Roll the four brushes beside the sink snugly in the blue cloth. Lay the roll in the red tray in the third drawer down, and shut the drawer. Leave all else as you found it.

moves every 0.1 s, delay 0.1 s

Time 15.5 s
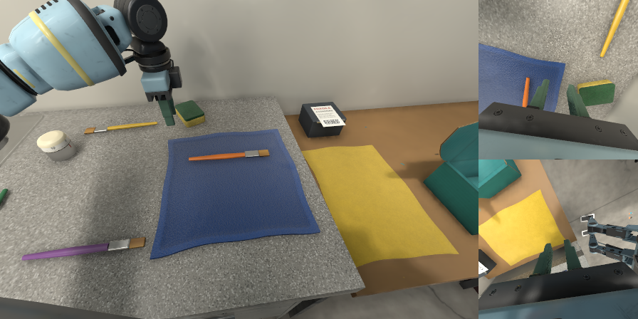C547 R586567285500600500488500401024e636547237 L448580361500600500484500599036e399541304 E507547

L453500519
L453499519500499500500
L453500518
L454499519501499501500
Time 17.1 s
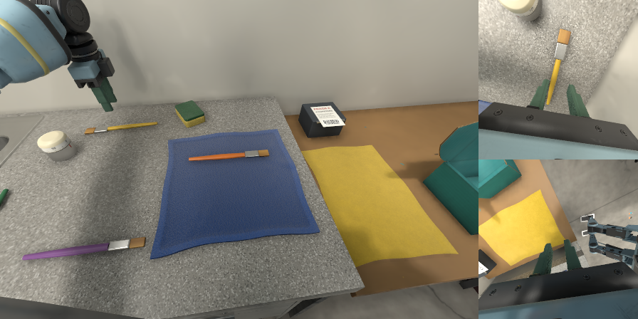C547 R586567285500600500488500401024e636547237 L406588377500600500482500598036e394542302 E507547

L503536497
L501526499
L501518499
L500509500
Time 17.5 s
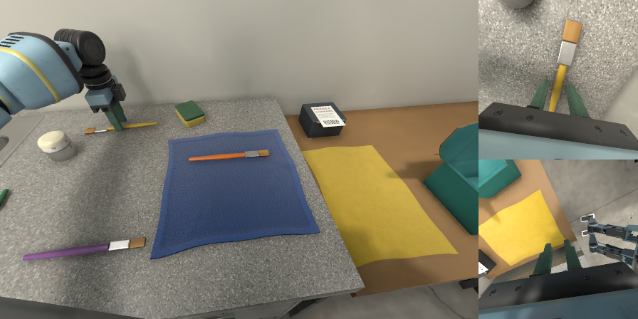C547 R586567285500600500488500401024e636547237 L407601376500600500483500599036e393548301 E507547

hold
hold
L500500500500501500464
hold
hold
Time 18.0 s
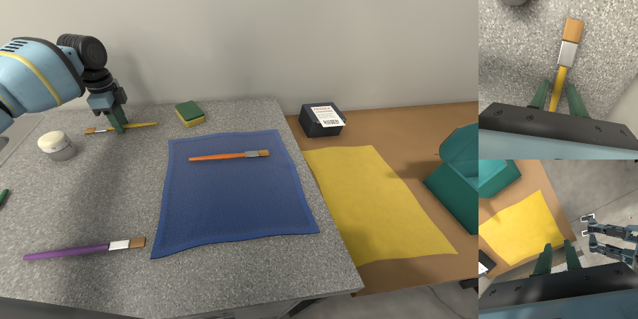C547 R586567285500600500488500401024e636547237 L407601376500600500483500599027e393549301 E507547

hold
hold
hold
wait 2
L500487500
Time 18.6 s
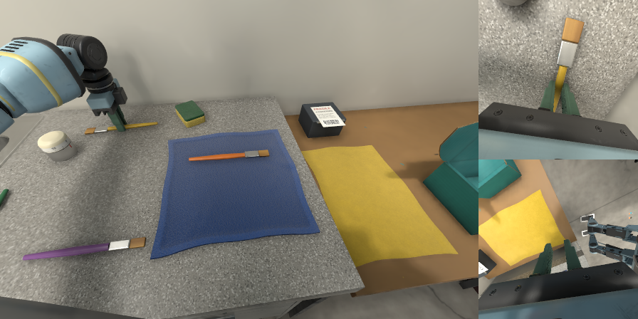C547 R586567285500600500488500401024e636547237 L407601376500600500484500599014e393549301 E507547

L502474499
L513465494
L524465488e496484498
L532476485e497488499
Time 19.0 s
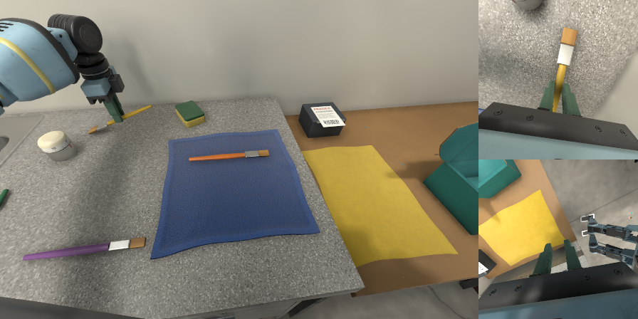C547 R586567285500600500488500401024e636547237 L412588374500600501484499599016e392543300 E507547

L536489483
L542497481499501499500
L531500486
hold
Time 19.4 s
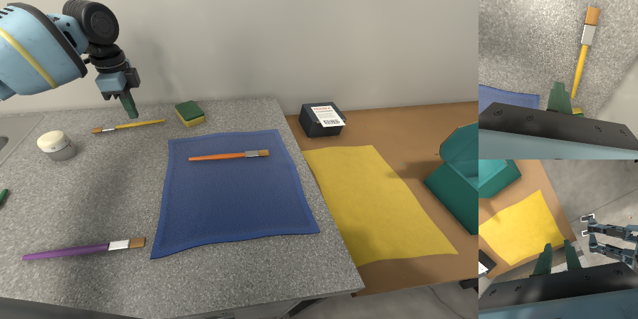C547 R586567285500600500488500401024e636547237 L427585367500600500484500599000e391542300 E507547

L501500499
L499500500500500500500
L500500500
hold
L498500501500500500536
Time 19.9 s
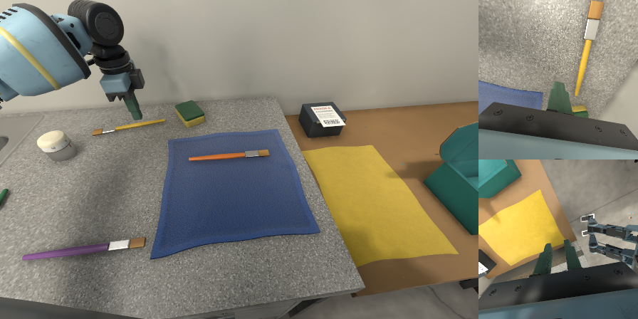C547 R586567285500600500488500401024e636547237 L428585366500600500484500599000e391542300 E507547

L490500507500498500500
L481500513500495500500
L477501516500494500500
L476501516500494500500
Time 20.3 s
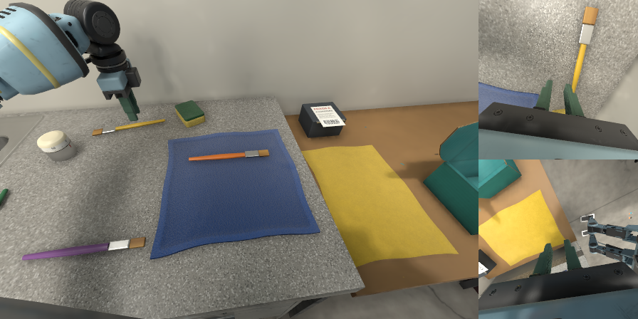C547 R586567285500600500488500401024e636547237 L422585370500600500480500598036e393542301 E507547

L477500516500495500500
L478500516500495500500
L486500510
hold
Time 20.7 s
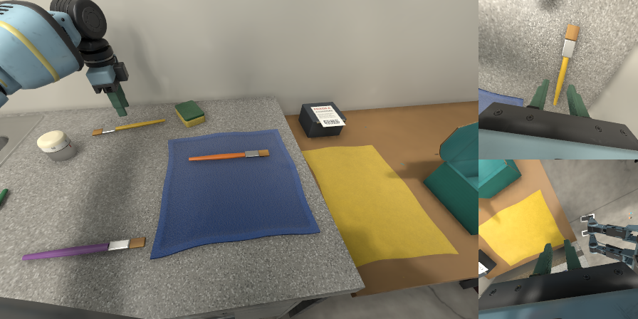C547 R586567285500600500488500401024e636547237 L413585377500600499472501596036e397541303 E507547

hold
hold
L499516501
L499531501
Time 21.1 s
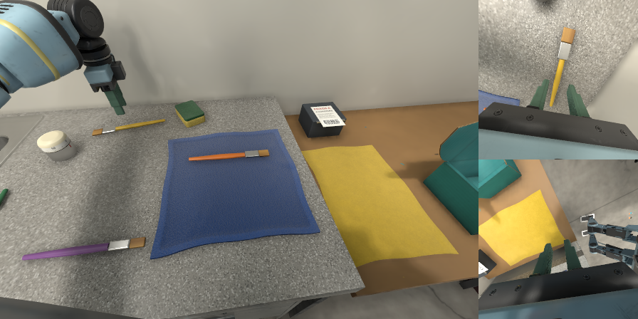C547 R586567285500600500488500401024e636547237 L412586377500600500472500596036e397543303 E507547

L499534501
L500526501
L500518500
L500512499
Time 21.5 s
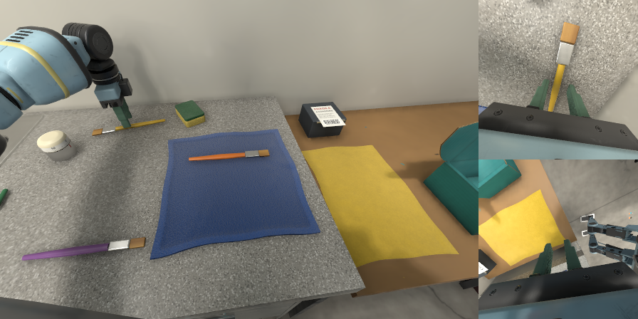C547 R586567285500600500488500401024e636547237 L412599377500600499472501596036e396549302 E507547

L500506500
hold
L501500500
L500500500500500500464
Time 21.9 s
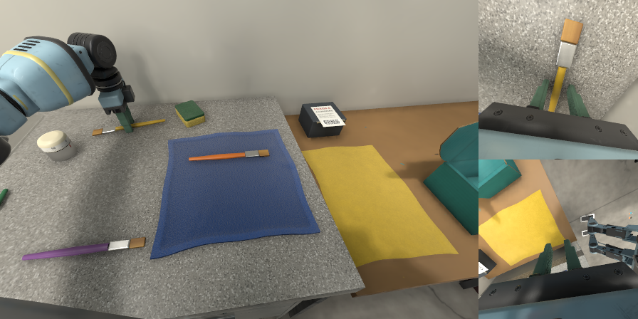C547 R586567285500600500488500401024e636547237 L412601377500600500472500596036e396549302 E507547

hold
hold
hold
hold
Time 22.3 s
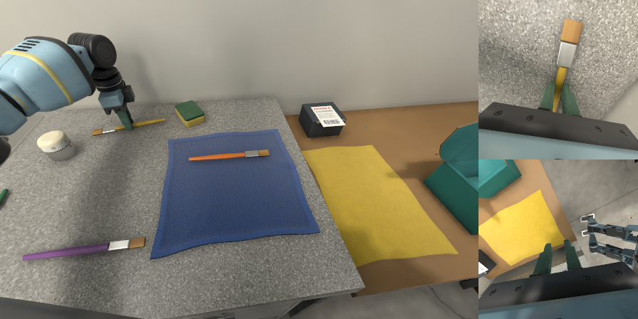C547 R586567285500600500488500401024e636547237 L412601377500600500472501596014e396549302 E507547

hold
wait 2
L501486500e499490498
L503473498
L514465492500501500500
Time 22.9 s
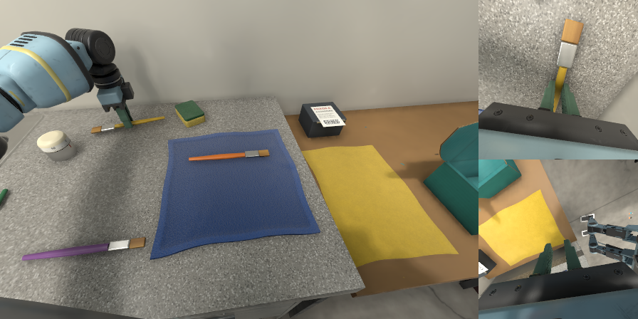C547 R586567285500600500488500401024e636547237 L412595377500600500472500596014e396546302 E507547

L527466486500502500500
L535476482500502500500
L539490480499502500500
L543498478499502500500e500500499
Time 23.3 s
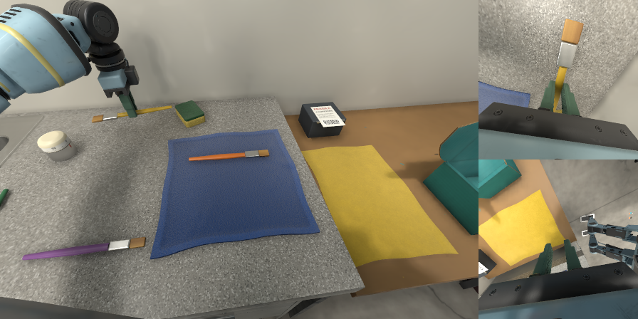C547 R586567285500600500488500401024e636547237 L427585370500600500475500597014e394543302 E507547

L546500476500503500500e503499502
L548500475500503500500e506500503
L549500476
L549500476499502499500
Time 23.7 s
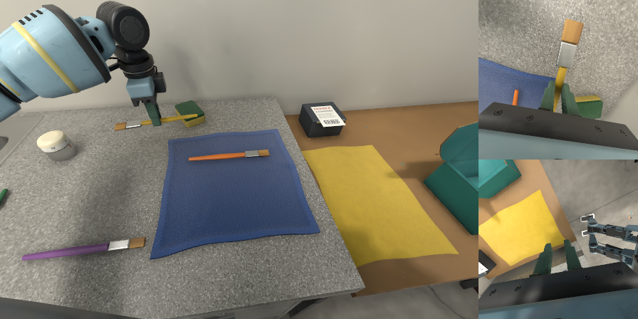C547 R586567285500600500488500401024e636547237 L447585359499600500478499598014e397543303 E507547

L548500475499503499500
L548500475500503500500
L548500476500502500500e523498508
L548501476500502500500e526497508
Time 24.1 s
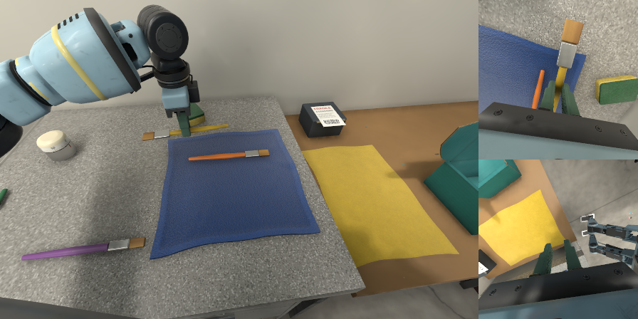C547 R586567285500600500488500401024e636547237 L468585349500600500482500598014e406543306 E507547

L546502477500503500500e528500508
L543510478e527505507
L538519481500502499500e525509506
L526524487500502499500
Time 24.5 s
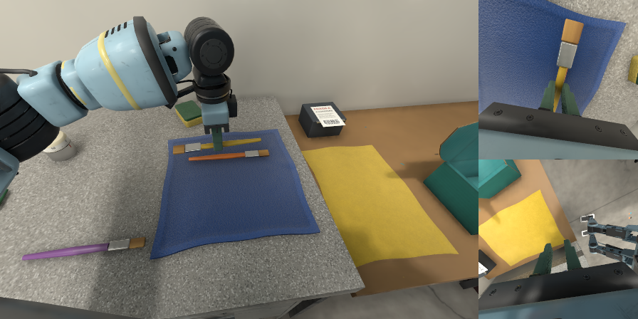C547 R586567285500600500488500401024e636547237 L487589339500600500485500599014e417545309 E507547

L514527493
L506523497500501500500
L501517499
L500509500
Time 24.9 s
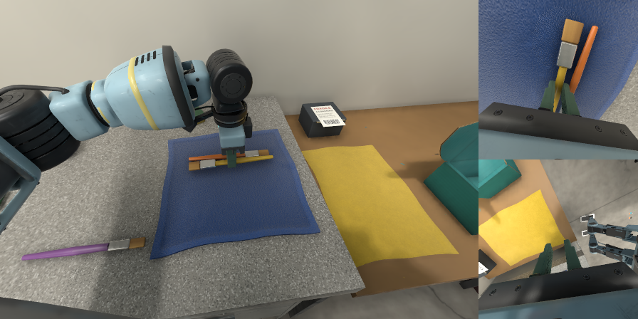C547 R586567285500600500488500401024e636547237 L491599337500600500487500599014e420550309 E507547

L500503500500500500510
L500500501500500500507
hold
hold
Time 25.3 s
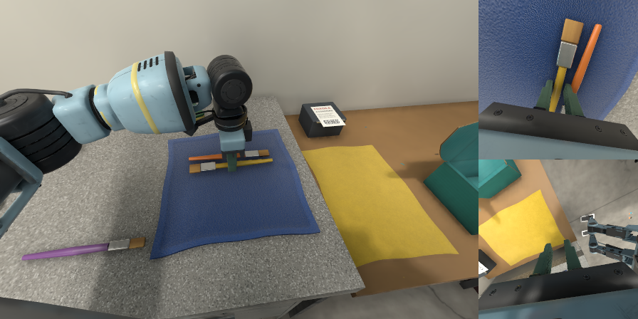C547 R586567285500600500488500401024e636547237 L491600337500600500487500599021e420551309 E507547

hold
hold
L499487499
L497473499500498500515
L490464496500492500500
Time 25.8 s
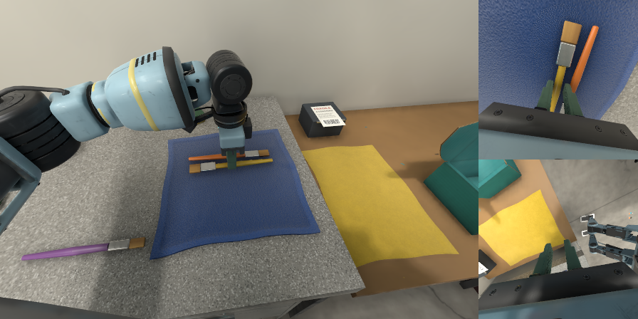C547 R586567285500600500488500401024e636547237 L490594337500600500486500599022e419548309 E507547

L481463493500486500500e483480497
L472471490500483500500e473484494
L466483488499483500500e466493491
L460492486499483500500e461500488
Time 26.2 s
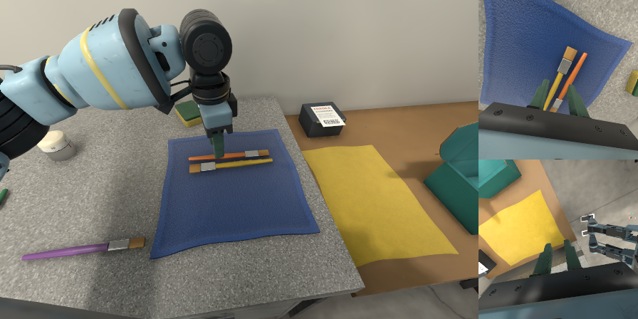C547 R586567285500600500488500401024e636547237 L479582333500600500463500593036e409542307 E507547

L457497485500483500500e459502485
L455500484500483500500e457500481
L455500483499483500500
L455499483499483500500
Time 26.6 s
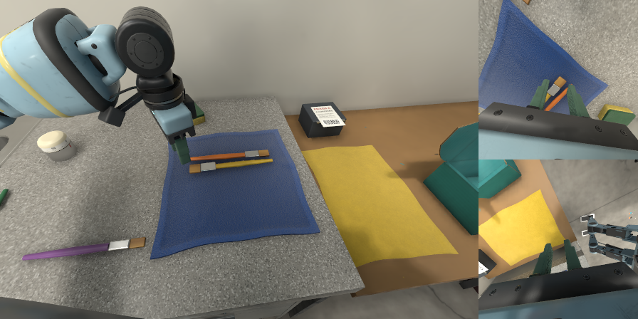C547 R586567285500600500488500401024e637547237 L460581326500600500440500580036e390543299 E507547

L455500484499483500500
L454500484500483500500
L454500483500483500500
L454500483499483501500
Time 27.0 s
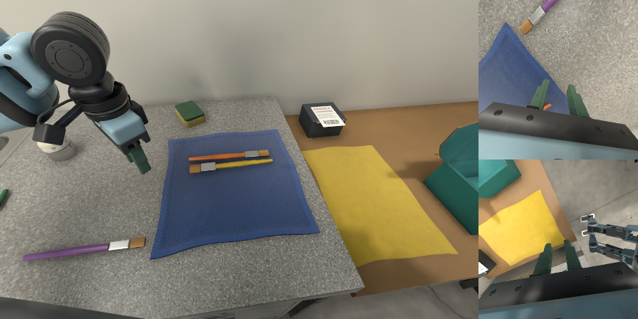C547 R586567285500600500488500401024e636547237 L440581319501600501422500562036e373544286 E507547

L455499484499483501500
L455499484500483500500
L455500484500483500500
L455500484500483500500
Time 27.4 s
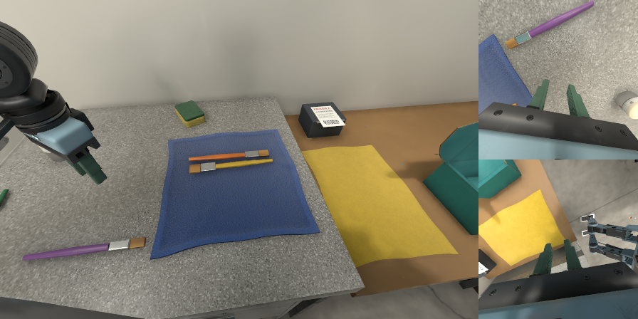C547 R586567285500600500488500401024e637547237 L420581312500600500408500540036e359544268 E507547

L455499484499483500500
L455499483499483500500
L454500484500483500500
L454500484500483501500
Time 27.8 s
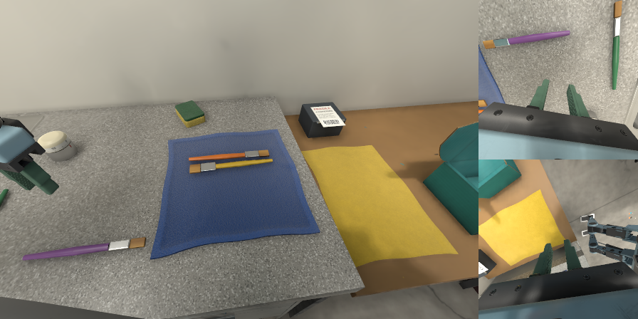C547 R586567285500600500488500401024e636547237 L400581305501600500401501515036e351544248 E507547

L455499484500483501500
L455499484500483500500e494501459
L455500484500483500500e497503462
L454500483500483500500e499503464
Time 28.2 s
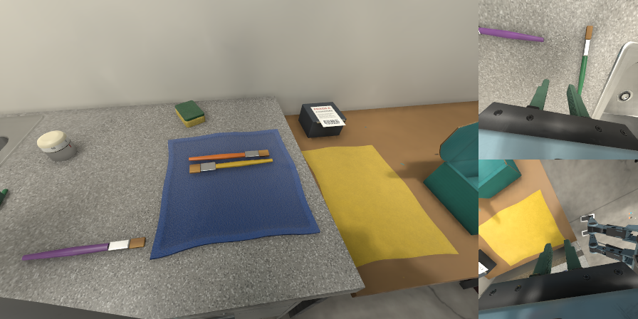C547 R586567285500600500488500401024e636547237 L380580297500600500401500489036e348543229 E507547

L457499484500484500500
L474500490500490500500
L492500497
L500500501499500501500
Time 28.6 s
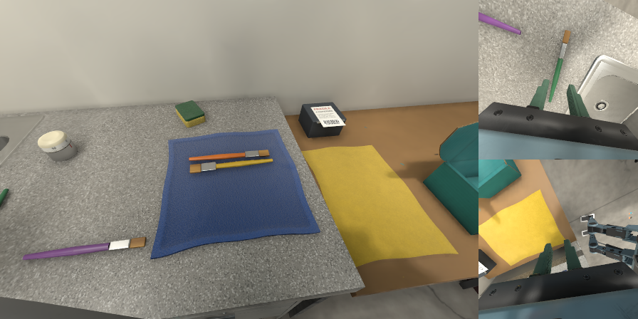C547 R586567285500600500488500401024e637547237 L368580293501600501404501473036e349544221 E507547

hold
hold
L501520500500501500500
L501539500
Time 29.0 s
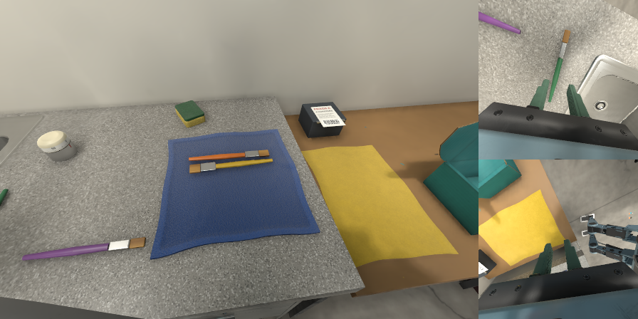C547 R586567285500600500488500401024e636547237 L369583293500600500403500474036e349544221 E507547

L501542500500501500500
L501535500
L500526500
L500517500e500504500
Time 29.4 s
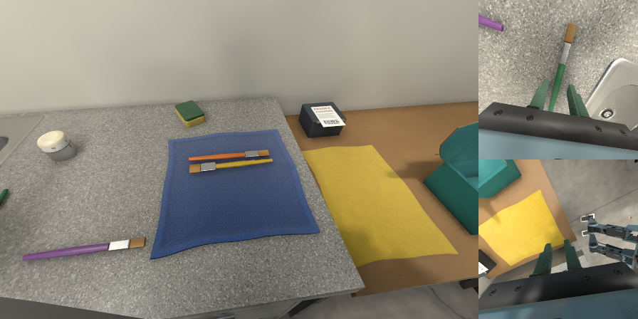C547 R586567285500600500488500401024e636547237 L369599293500600499403500475036e349543219 E507547

L500508500e500505500
Le500501499
L500500500
hold
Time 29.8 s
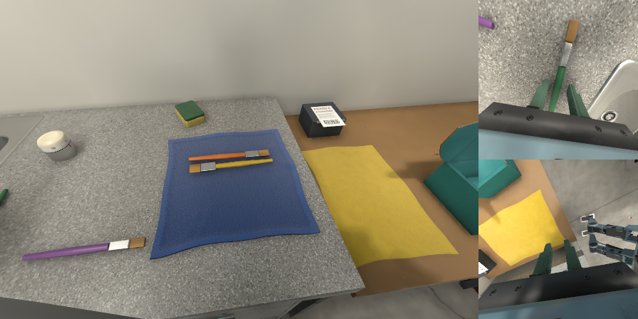C547 R586567285500600500488500401024e636547237 L369601293500600500403500475036e349544219 E507547

hold
L500500500500501500464
hold
L500500500500500500500
hold
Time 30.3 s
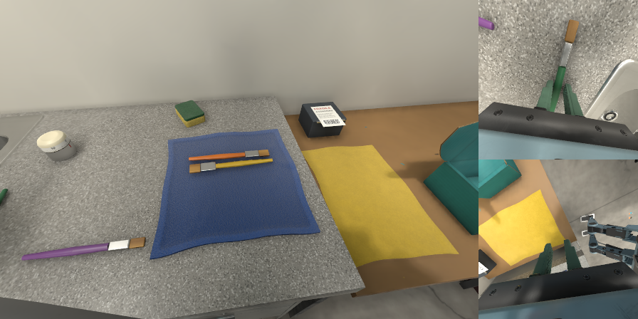C547 R586567285500600500488500401024e636547237 L369601293500600500403500476014e349544219 E507547

hold
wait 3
L500487500
L503473501500501500500
L514466505500507500500
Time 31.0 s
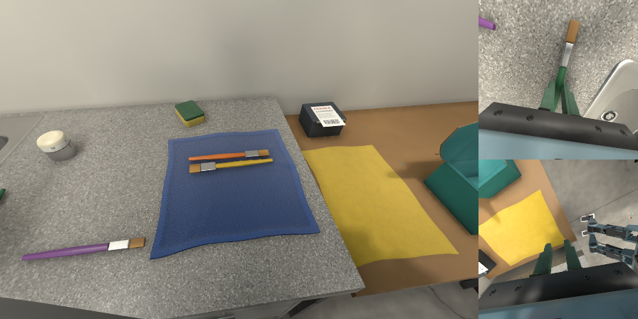C547 R586567285500600500488500401024e637547237 L369597293500600500403500476014e349543219 E507547

L527466511500513500500
L534476514500517500500
L538489515500518500500
L542497517500518500500
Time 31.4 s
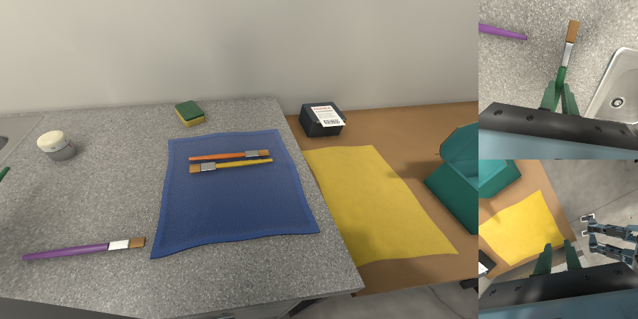C547 R586567285500600500488500401024e636547237 L381585298500600500400500496014e348543231 E507547

L546500518500518500500
L548500519500518500500
L548500519500518500500
L548500519500518499500e514498548
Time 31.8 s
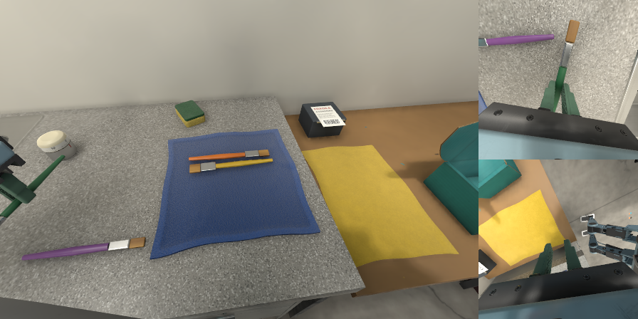C547 R586567285500600500488500401024e636547237 L401585306499600500403499523014e352545252 E507547

L548500519500518499500e519498548
L547500519500517500500
L548501518500517500500
L548499519501518500500
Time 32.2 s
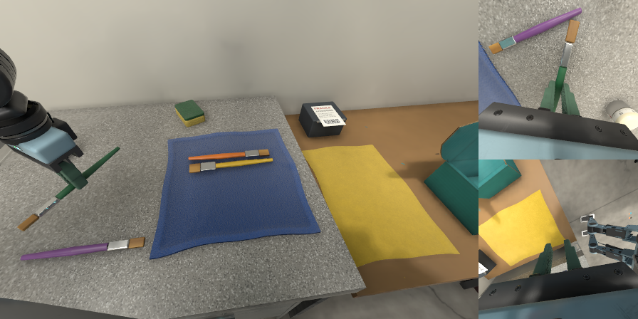C547 R586566285500600500488500401024e636546237 L422584314500600500412500548014e362544273 E507547

L548500519500518500500
L547500519500518499500
L547500519500518499500
L548500518501518500500e540496533
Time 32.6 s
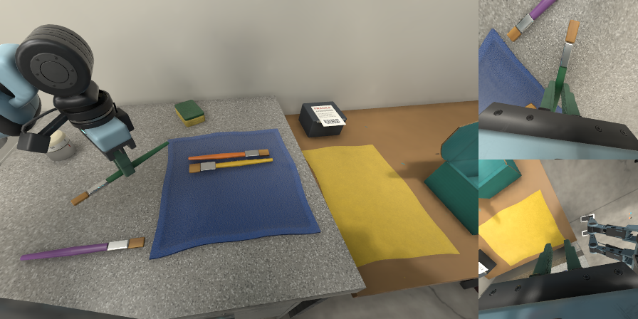C547 R586566285500600500488500401024e636546237 L443584322500600499429500570014e378544290 E507547

L548500518501518500500
L548500519501518500500
L547502518500518500500
L547500519500518500500
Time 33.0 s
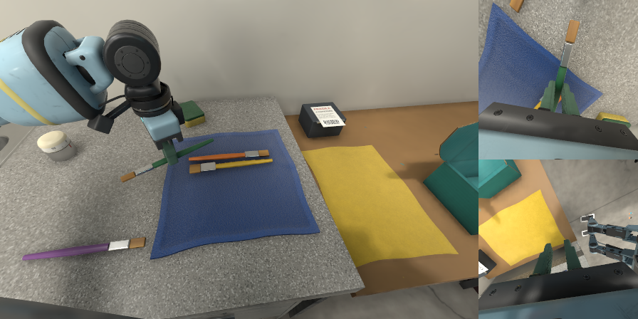C547 R586567285500600500488500401024e636547237 L464585330499600500451500587014e397544303 E507547

L546501519500517499500
L545505518501517499500e542498513
L542510516501517500500
L530516512501514500500
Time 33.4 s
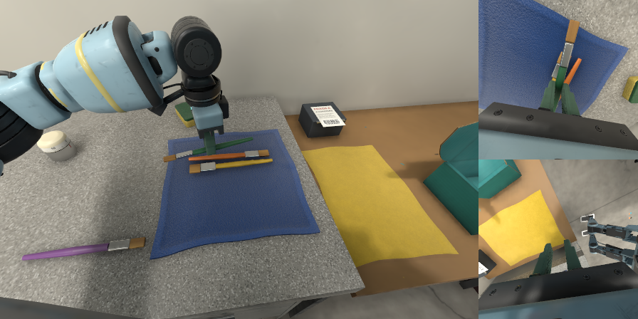C547 R586567285500600500488500401024e636547237 L484587338500600499475500597014e417543309 E507547

L517522507501509499500
L506521503500504499500
L501516501
L500509500
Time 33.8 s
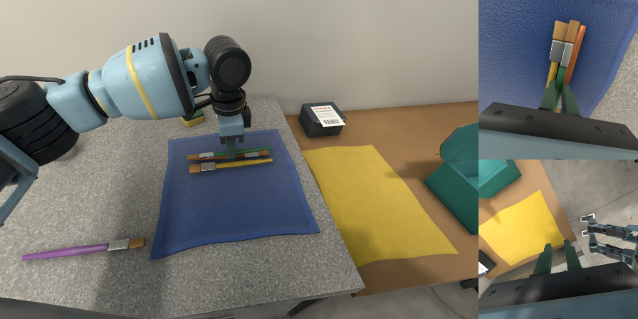C547 R586567285500600500488500401024e636547237 L491595341500600500487500599014e421548310 E507547

L500503500500500500510
L500500500500500500507
hold
hold
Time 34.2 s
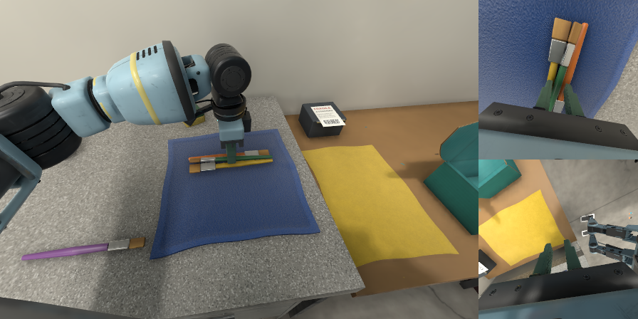C547 R586567285500600500488500401024e636547237 L491596341500600500487500599021e421548310 E507547

hold
hold
L499487500
L497474499501500500515
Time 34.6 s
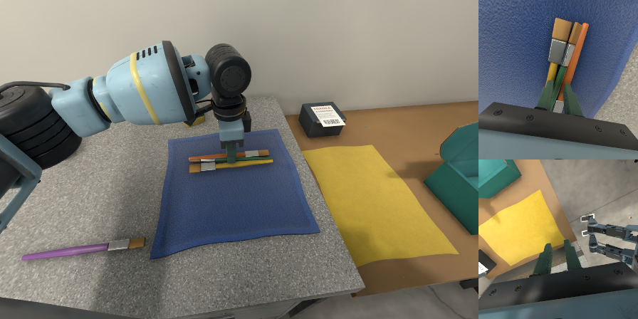C547 R586567285500600500488500401024e636547237 L491594341500600499487501599021e421548310 E507547

L489465492501502500500
L479465485500504500500e479481496
L471474481499504500500e470485493
L467487478499505500500
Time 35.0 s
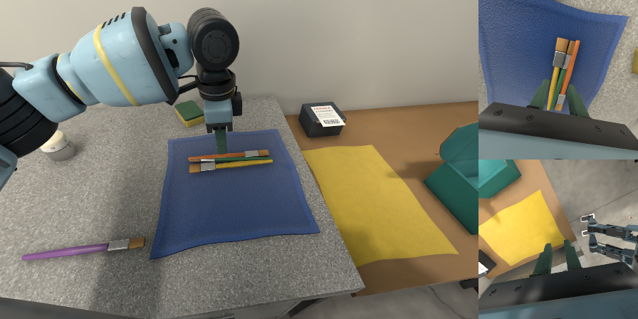C547 R586567285500600500488500401024e636547237 L483581336500600500491500600036e412541308 E507547

L464495475500505500500
L461498473500505501500
L459499472499505501500
L459500472499504500500
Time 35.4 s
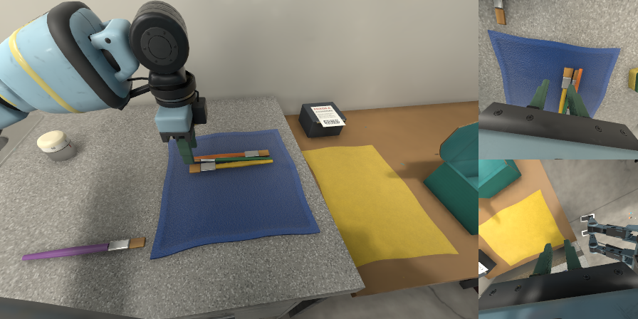C547 R586567285500600500488500401024e636547237 L466579324500600501499499600036e395542302 E507547

L459500472499504500500
L458500472499505500500
L458499471499505500500e460499468
L459499472500505500500e462498465
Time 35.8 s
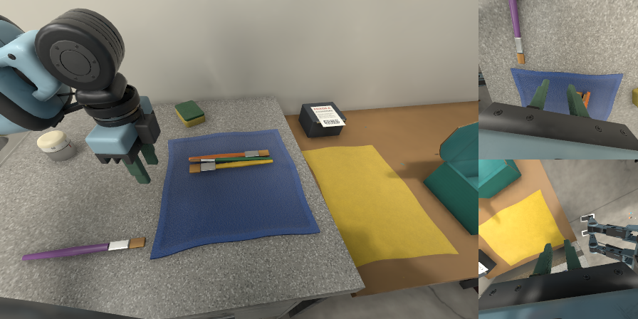C547 R586567285500600500488500401024e636547237 L448579312500600500506500600036e376543289 E507547

L459499472500505500500e465499462
L462499474499504501500
L477500484
L492501495500501500500
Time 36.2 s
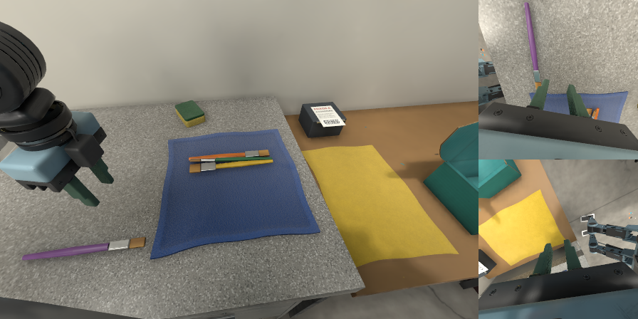C547 R586567285500600500488500401024e637547237 L433579302500600500511500599036e364543275 E507547

L500500500
hold
hold
hold
B500498505
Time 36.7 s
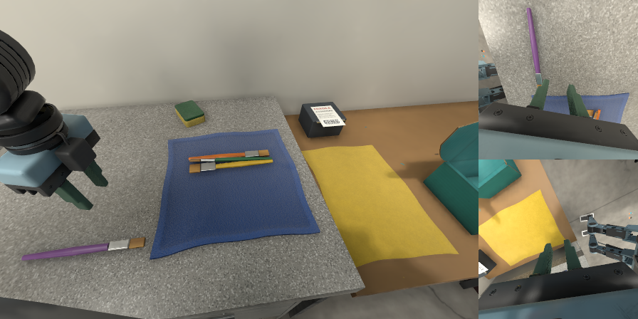C547 R586567285500600500488500401024e636547237 L433579301500600500512500599036e363543274 E507547

B501493518
B502485536
B503479551
B503475558
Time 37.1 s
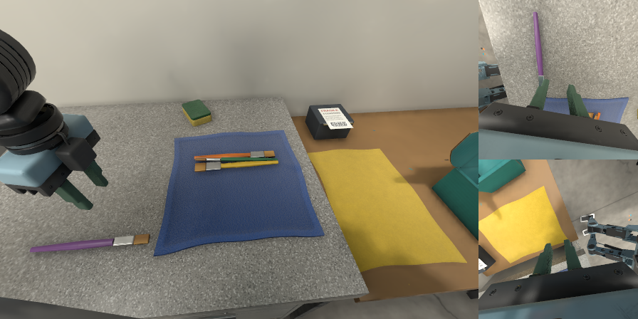C547 R586567285500600500488500401024e637547240 L433579301500600500512500599036e363543271 E507547

B503475557
B503479550
B503486536
B501494517
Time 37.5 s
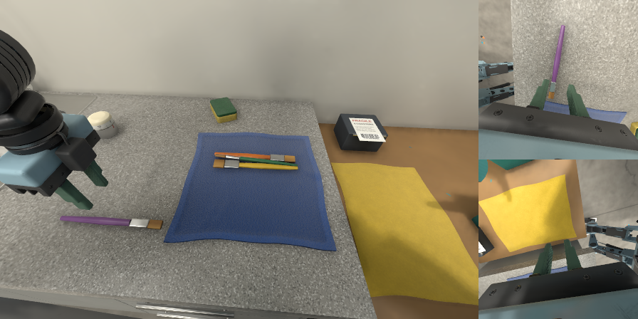C547 R586567285500600500488500401024e636547239 L433579301500600501512499599036e363543273 E507547

hold
hold
hold
hold
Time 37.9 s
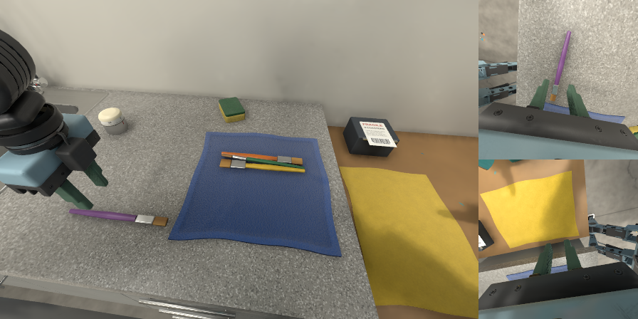C547 R586567285500600500488500401024e637547237 L433579301500600500512500599036e363543275 E507547

hold
hold
hold
L500520501
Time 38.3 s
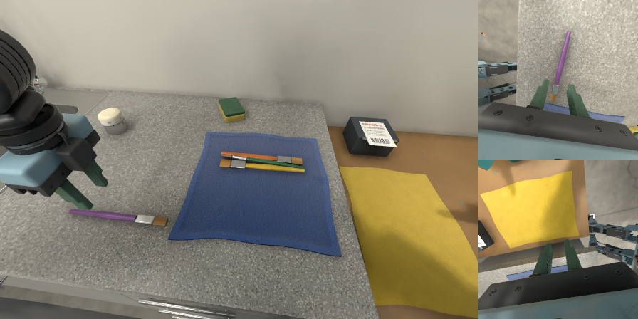C547 R586567285500600500488500401024e636547237 L433579301500600500512500599036e363543274 E507547

L501540503
L500545503
L500538502
L500528500500500500500
